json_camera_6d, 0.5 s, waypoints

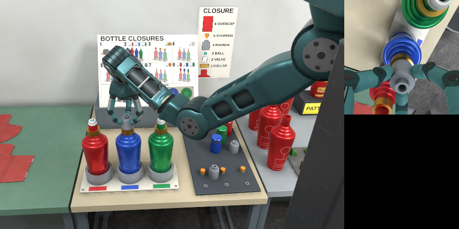R -146 14 1061, -2 84 54, -6 54 -84, 27, tips 0 -21 151, 19 11 151, -19 11 151. Base. Camera 839, 2 -84 -54
{"arm": {"position": [-0.146, 0.014, 1.061], "rotation": [0.998, 0.047, -0.040, -0.059, 0.537, -0.841], "gripper": 0.027, "thumb": [0.000, -0.021, 0.151], "index": [0.019, 0.011, 0.151], "middle": [-0.019, 0.011, 0.151]}, "base": [0.000, 0.000, 0.000]}

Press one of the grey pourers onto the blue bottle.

{"arm": {"position": [-0.145, 0.011, 1.059], "rotation": [0.998, 0.056, -0.035, -0.059, 0.537, -0.842], "gripper": 0.012, "thumb": [0.000, -0.002, 0.141], "index": [-0.004, -0.002, 0.136], "middle": [0.004, -0.002, 0.136]}, "base": [0.000, 0.000, 0.000]}
